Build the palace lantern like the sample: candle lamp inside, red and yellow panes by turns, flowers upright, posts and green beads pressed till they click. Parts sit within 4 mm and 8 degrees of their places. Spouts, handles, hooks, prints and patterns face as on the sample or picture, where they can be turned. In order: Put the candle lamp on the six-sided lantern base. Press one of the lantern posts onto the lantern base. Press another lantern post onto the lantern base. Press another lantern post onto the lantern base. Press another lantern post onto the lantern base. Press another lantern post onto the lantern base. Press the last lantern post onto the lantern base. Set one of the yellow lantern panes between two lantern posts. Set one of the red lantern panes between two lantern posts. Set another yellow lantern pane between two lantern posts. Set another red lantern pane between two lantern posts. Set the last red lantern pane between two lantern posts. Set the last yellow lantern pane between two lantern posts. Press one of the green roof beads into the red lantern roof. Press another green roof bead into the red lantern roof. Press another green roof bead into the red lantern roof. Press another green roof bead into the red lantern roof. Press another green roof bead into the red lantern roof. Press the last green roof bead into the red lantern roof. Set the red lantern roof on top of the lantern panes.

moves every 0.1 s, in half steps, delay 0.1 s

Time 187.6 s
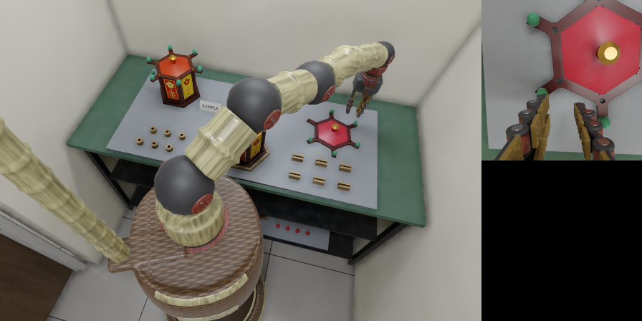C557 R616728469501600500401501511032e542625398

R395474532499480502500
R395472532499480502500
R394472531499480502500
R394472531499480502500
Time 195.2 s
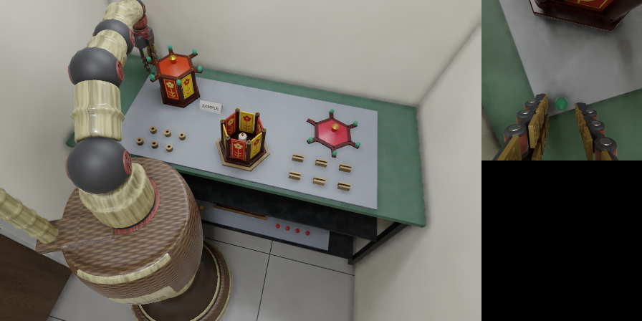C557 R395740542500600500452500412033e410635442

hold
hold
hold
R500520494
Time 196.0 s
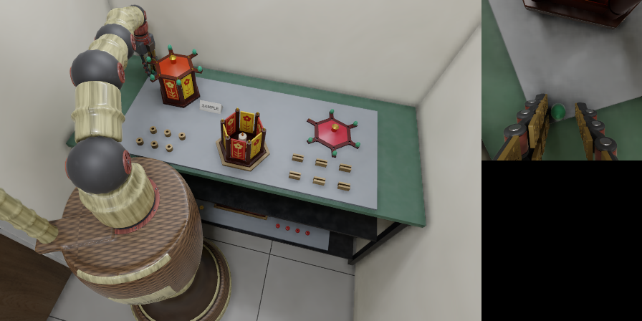C557 R394747541500600500452500412030e409639443

hold
hold
R502494496500500500471
hold
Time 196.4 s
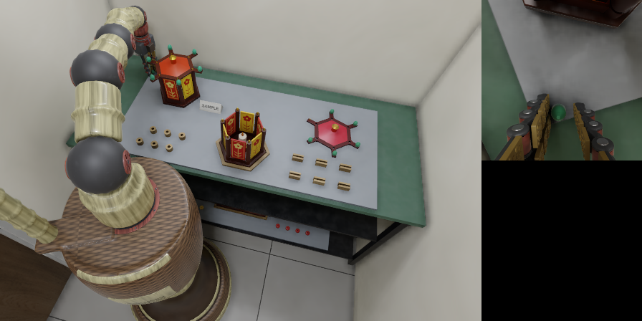C557 R394748541500600500452500412025e409639443

hold
hold
hold
hold
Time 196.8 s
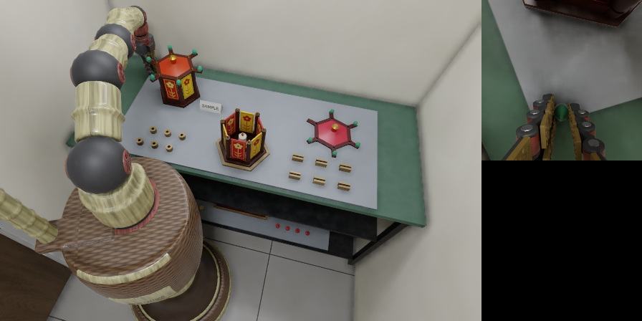C557 R394748541500600500452500412016e409639443

R502490494
R502464494
R504432495
R507406494
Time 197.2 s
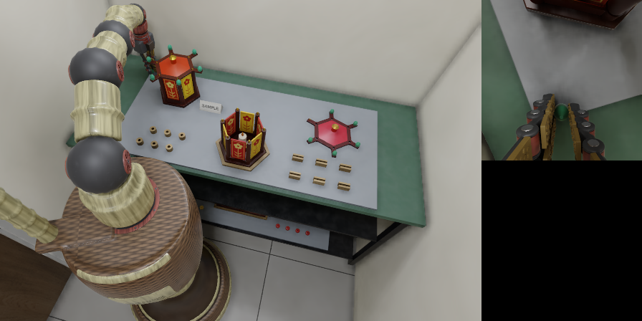C557 R394741541500600500452500412016e409633442

R510394491
R517390490
R524390490
R534396486
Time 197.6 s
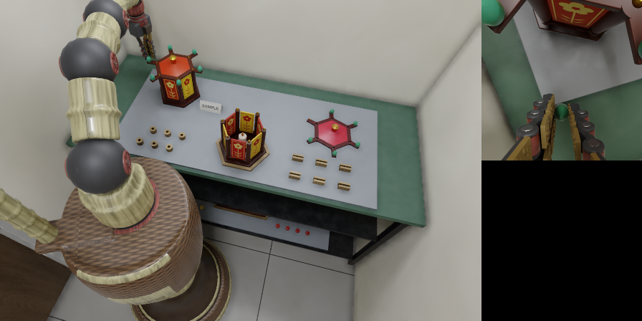C557 R398716539500600501452500412015e411615439

R545400482
R558408477
R571418471e533456484
R582438465e538464481
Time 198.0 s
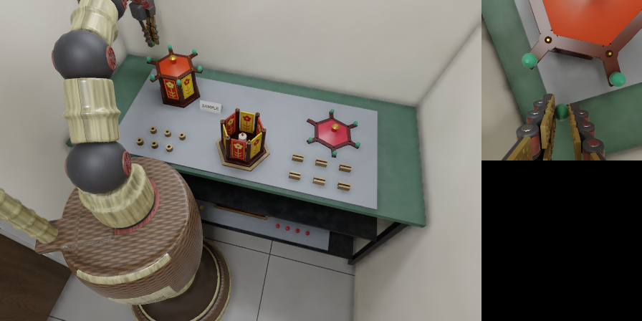C557 R409699535500600501452500412015e418599433

R592456463e542470483
R598476463e545476486
R601494460e547484487
R601506460e546492489
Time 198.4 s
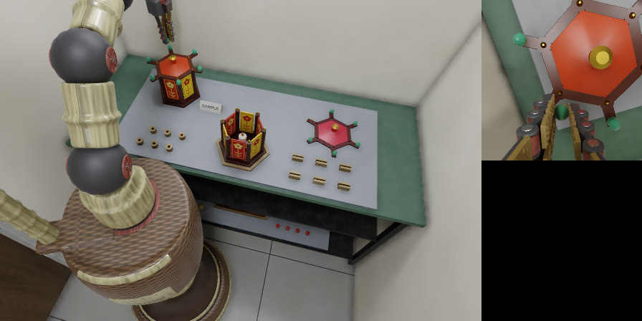C557 R430694527500600500452500412015e428589426

R600510460e544496488
R600512460e543500490
R600512460e546504489
R598514459
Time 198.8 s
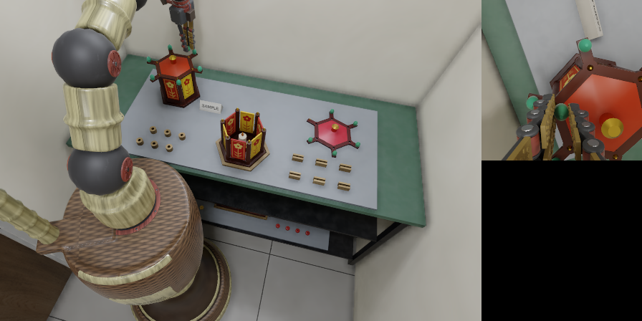C557 R452697518499600500452500412015e438587422

R598512459
R597512461
R597512461
R597514461
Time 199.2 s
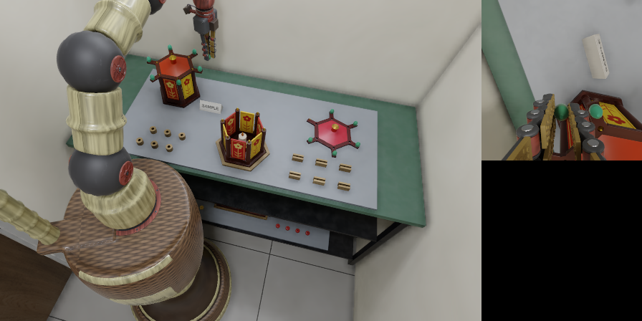C557 R477701509500600500452500412015e448586418

R597512461
R598514459
R598514459
R596514458
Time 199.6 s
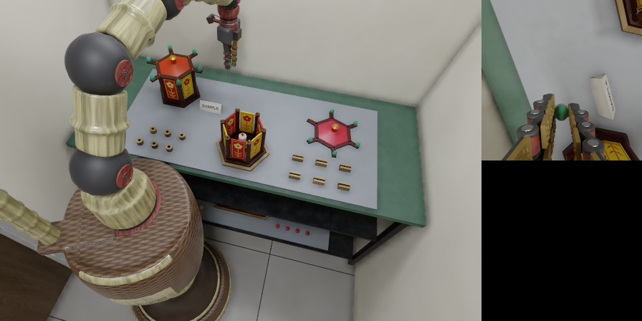C557 R496705501499600500452500412015e459587415

R597512461
R597510461
R597512461
R597512461
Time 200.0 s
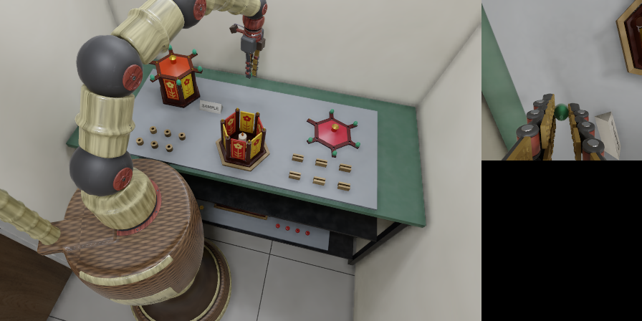C557 R517708493499600500452500412015e470591412

R595512460
R595512460
R597512461
R597516461
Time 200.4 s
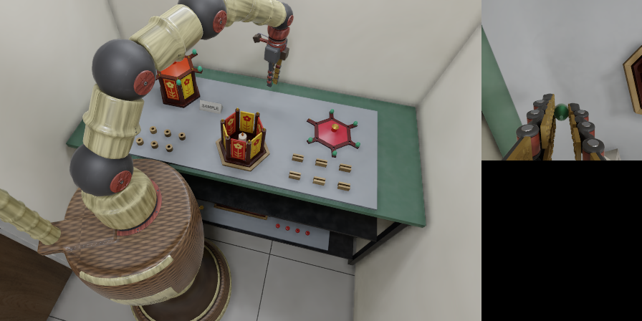C557 R542712484499600500452499412015e481596410

R597518461
R595522460
R592528461
R590538462
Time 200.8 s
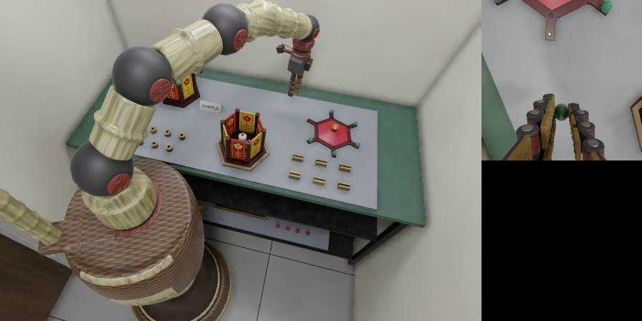C557 R563719475499600500452499412015e494605407

R585546464
R574560468
R560568476
R532546485
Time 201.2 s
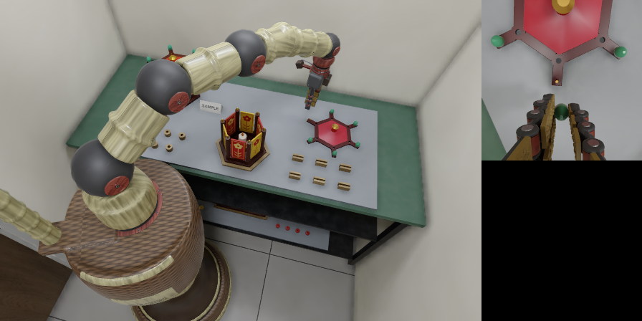C557 R577731470499600499452499412015e504622406

R507512494
hold
hold
hold
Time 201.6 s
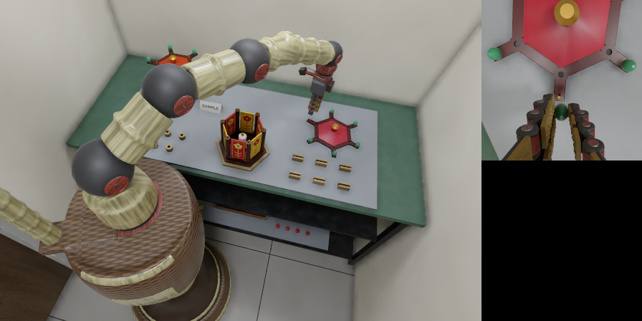C557 R578733469500600500452500412015e504622406

hold
R498498499
hold
hold
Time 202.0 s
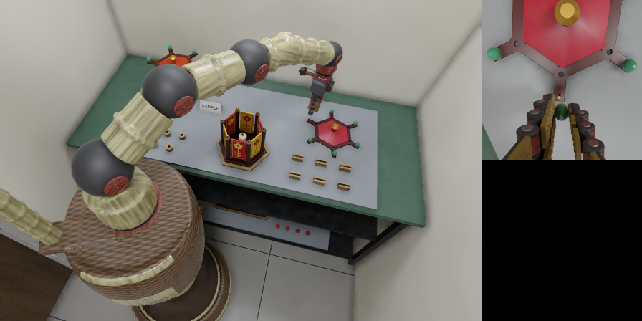C557 R579733470500600500452500412015e505623406

hold
hold
hold
R502526496
R507552494
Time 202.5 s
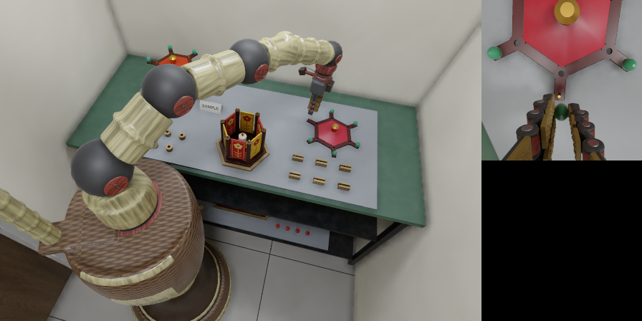C557 R579735470500600500452500412015e505625406

R505548493
R503516497
hold
hold
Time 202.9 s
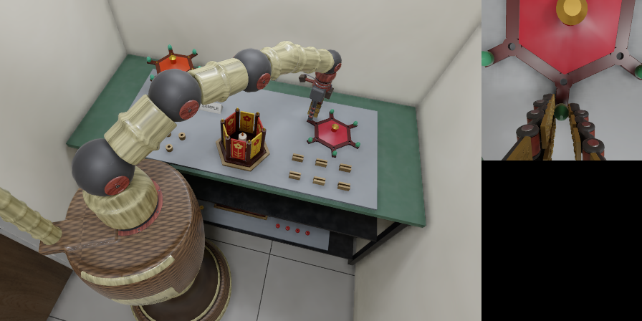C557 R580742469500600500452500412015e506630406

hold
hold
hold
hold
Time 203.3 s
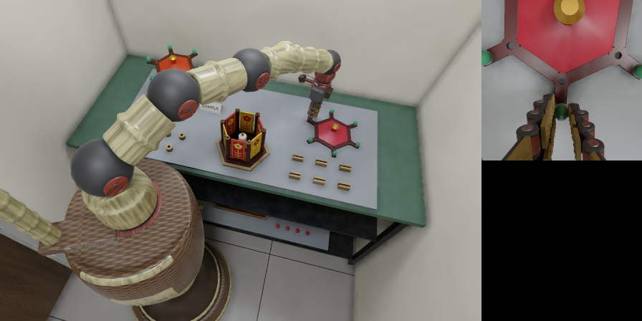C557 R580742469500600500452500412015e506630406

R495494496
hold
R495494496
hold
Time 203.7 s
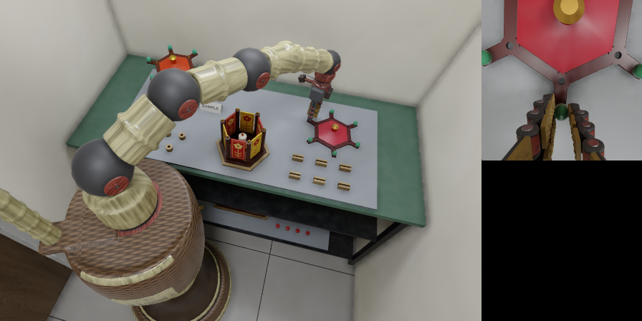C557 R580742469500600500452500412015e506629406

hold
hold
R500496500
R499498502
R497502501
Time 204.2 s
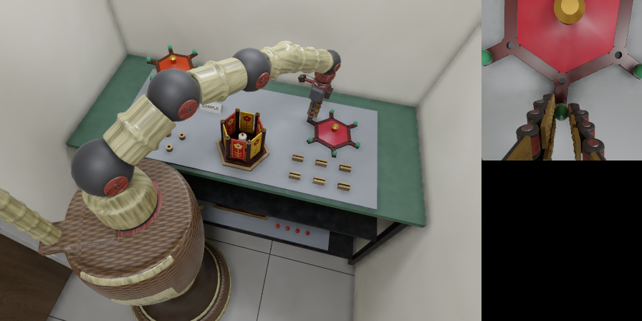C557 R580742470500600500452500412015e506630406

R496506498
R497508497
R499506497502500501500
R497506497
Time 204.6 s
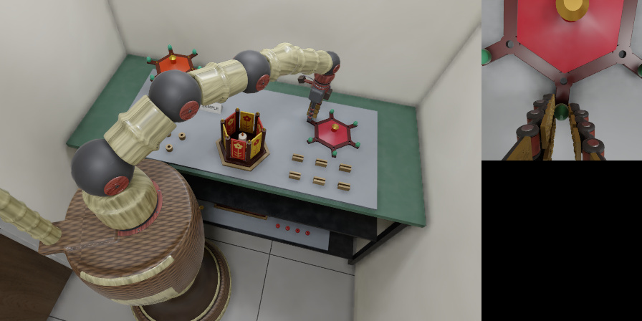C557 R580744470500600500452500412015e506632407

R498506495
R496508494
R495508496
R495510496
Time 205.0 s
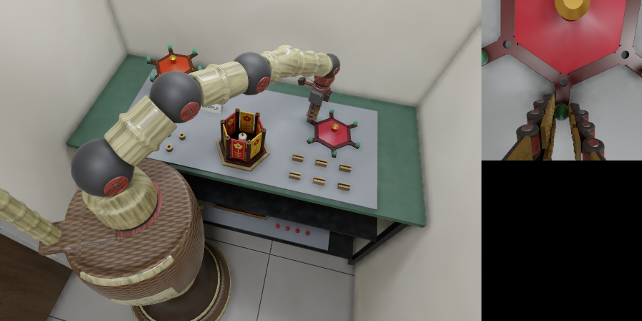C557 R580746470500600500452500412015e506633406

R495512496
R497496497
hold
hold
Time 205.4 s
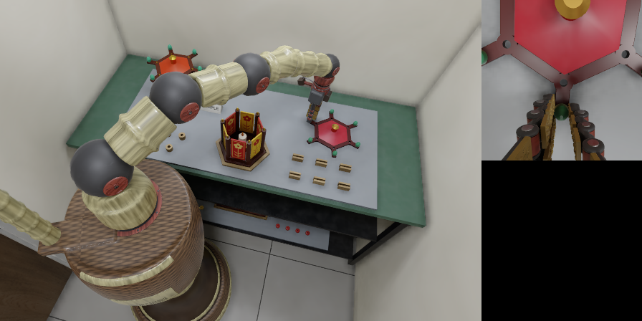C557 R580746470500600500452500412015e507634407

hold
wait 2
R499494497500500500514
hold
hold
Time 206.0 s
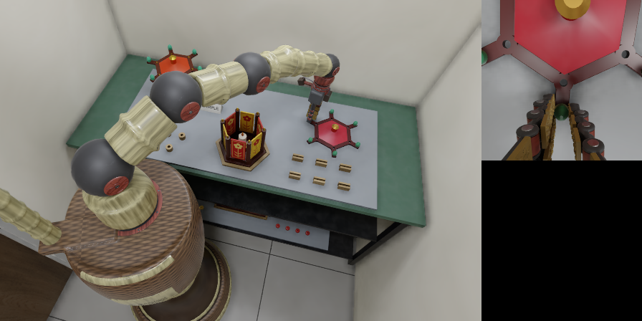C557 R580746470500600500452500412015e507634407

hold
R497494497
hold
R496496498
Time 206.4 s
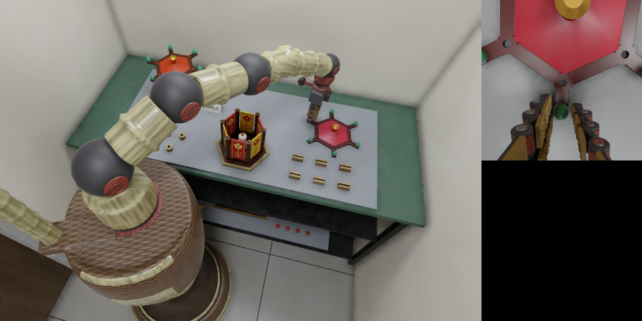C557 R580746470500600500452500412030e507633407

hold
R497484497
R500454496
R509430489501500498518
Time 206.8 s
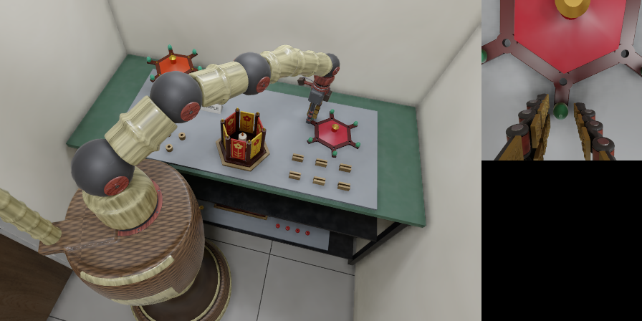C557 R580744470500600500452500412030e506630406

R531426472500500500500
R555442456
R576470443
R580492440
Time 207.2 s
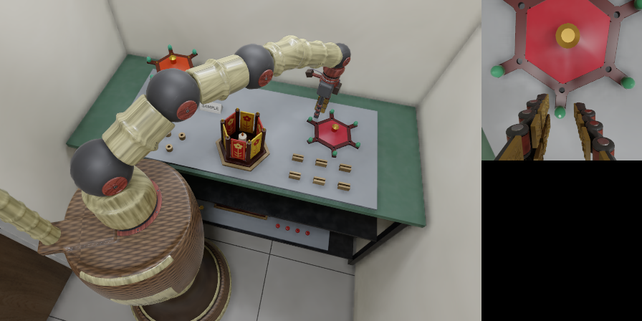C557 R589730463500600500452500412030e511628401

R571500445
R551498461
R522494479
hold
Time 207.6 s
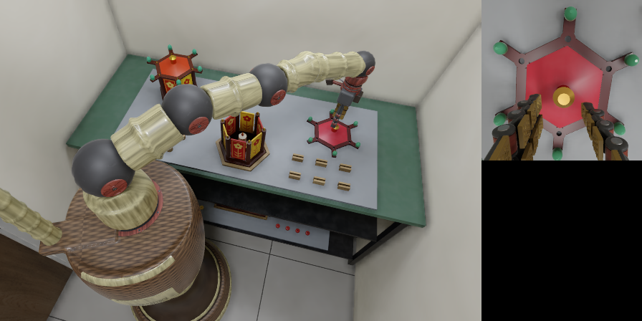C557 R603731454499600500452500412048e517636397

hold
R493496495
R496498494
hold
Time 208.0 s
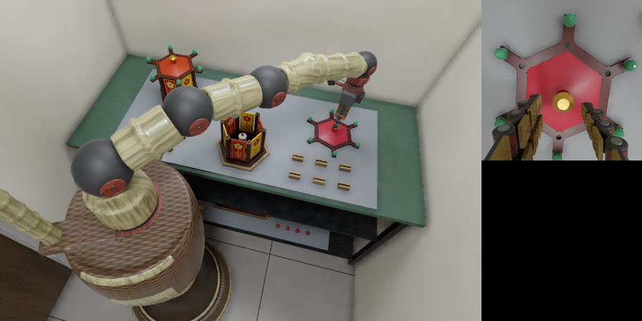C557 R603731453500600500452500412048e517636397

hold
hold
hold
R493494495
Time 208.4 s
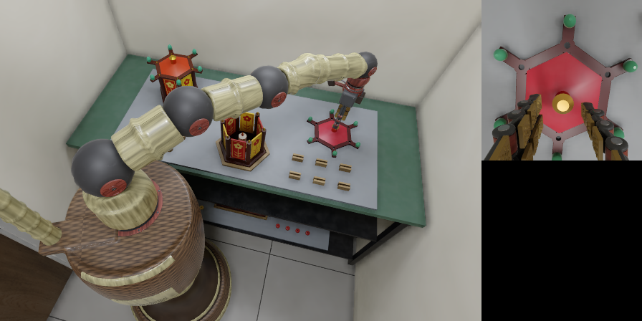C557 R603731453500600500452500412048e517636397

hold
R495494496
hold
R495498496
R495522496
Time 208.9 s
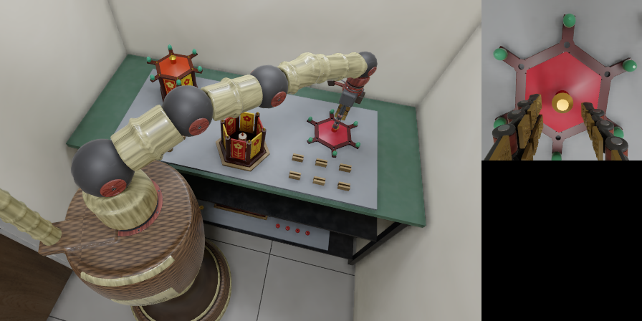C557 R603731453500600500452500412048e517635397

R493550495500500500487
R494552493
R495528496
R497504497
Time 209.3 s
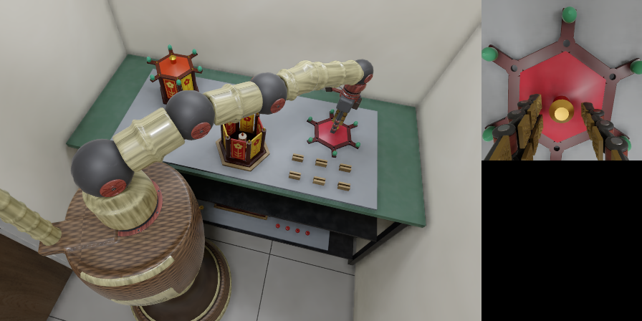C557 R603740453499600499452499412047e518643397

hold
hold
R493496495501500498466
hold
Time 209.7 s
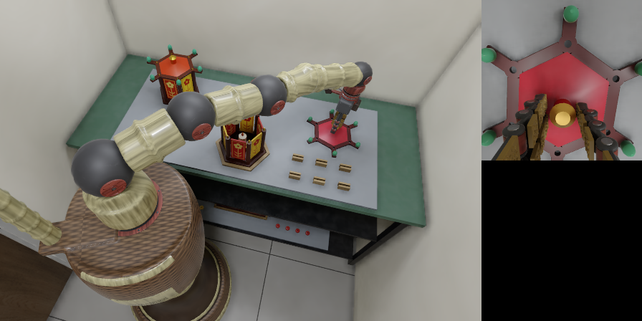C557 R603741453500600500452500412031e518643397

hold
hold
hold
hold
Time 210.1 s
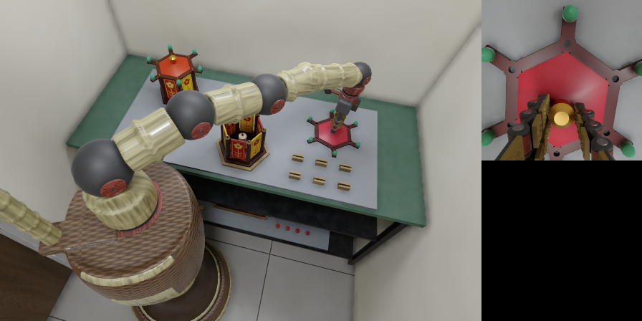C557 R603741453500600500452500412028e517642397

R495492496
R495472496
R493446495500498500500
R484414491500494500500e498432499
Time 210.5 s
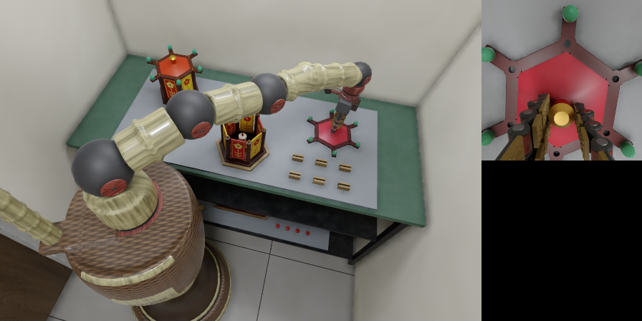C557 R603738453500600500452500412027e517638397

R472398488500490500500
R461392490502490501500
R442408484499492502500
R433416483500492500500
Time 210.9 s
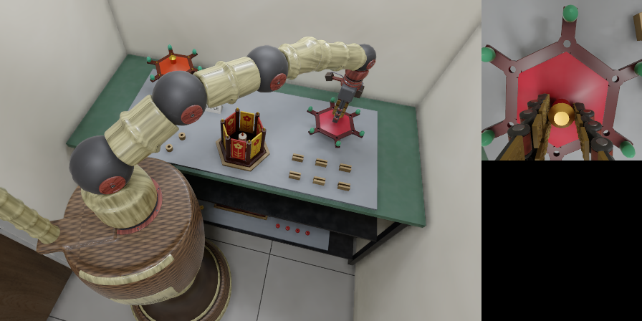C557 R596719452500600501458501409027e511611395

R425422481499490502500
R413436479499490502500
R409446479499490502500
R403456477499490502500
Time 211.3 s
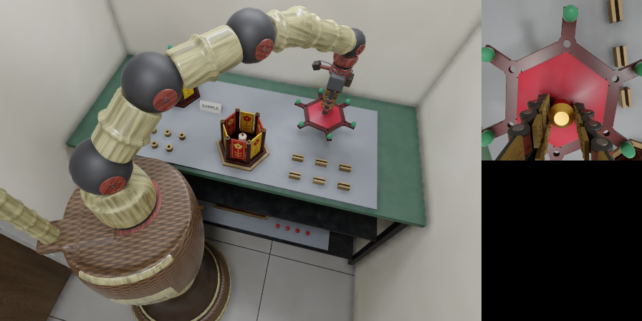C557 R579704448501600501465501406027e499588391

R402462476499492502500
R399468477499492502500
R399472477499490502500
R399474477499490502500
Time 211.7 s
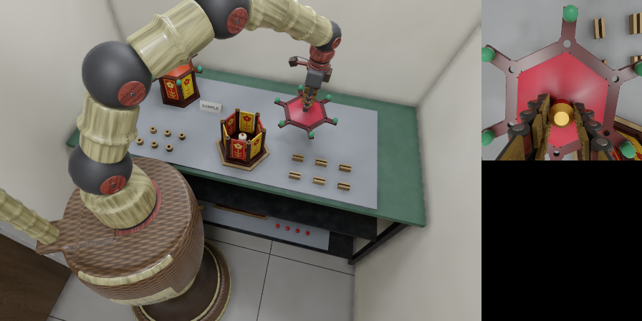C557 R558697443501600501471501404027e485572386

R400474475499492502500
R400476475499492502500
R397478476499490502500
R397480476499490502500
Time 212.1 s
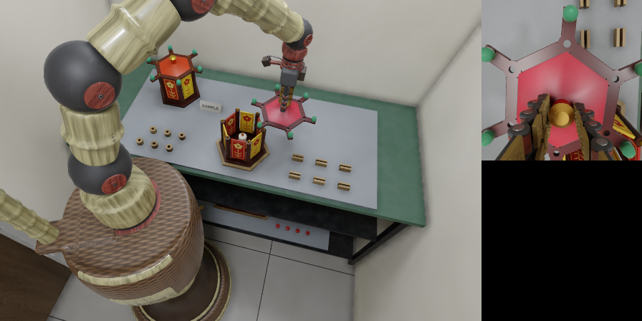C557 R536693438501600501478501402027e471561380

R397484476499492502500
R397494476499492502500
R400504475499490502500
R423520481499492502500
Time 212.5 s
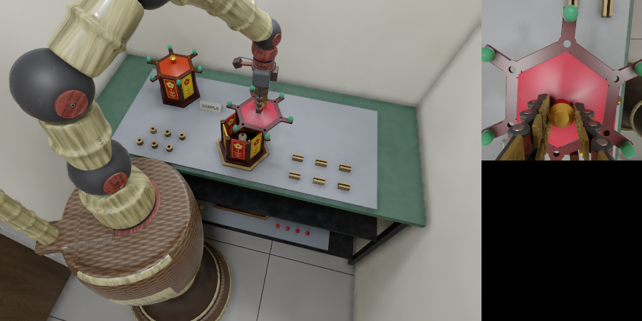C557 R514692434501600500485501401027e458554374

R453534489499494502500
R480528496
R494510498
hold
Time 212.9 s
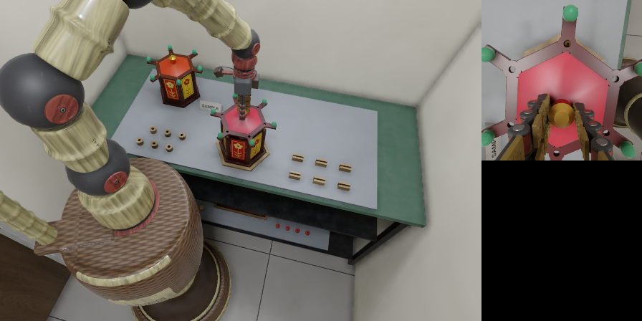C557 R505698432500600500489500401027e457555375

hold
Re510494513
R497498497
R499504497500498500500
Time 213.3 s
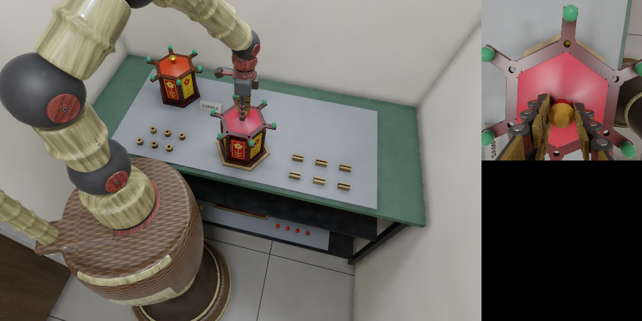C557 R504698432500600500489500401027e457554375

R498506495
R498506495
R497506497
R497506497
